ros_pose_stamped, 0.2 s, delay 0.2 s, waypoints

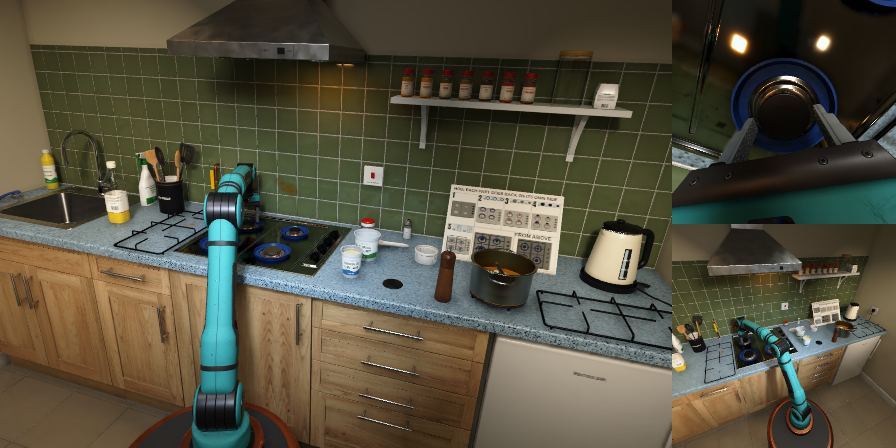R 675 543 25, 0 1 -100, -87 50 0, 79. Base. Camera -557 -875 720, 75 56 -36, 60 -80 3
pose: {position: {x: 0.6746, y: 0.5430, z: 0.0246}, orientation: {x: -0.502, y: 0.865, z: 0.002, w: 0.002}}
gripper: {position: 0.0786}
base: {forward: 0.0000, left: 0.0000, turn_left: 0.000}

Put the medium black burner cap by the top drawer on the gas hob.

pose: {position: {x: 0.6741, y: 0.5358, z: 0.0462}, orientation: {x: -0.499, y: 0.867, z: -0.002, w: -0.003}}
base: {forward: -0.0001, left: 0.0003, turn_left: 0.000}
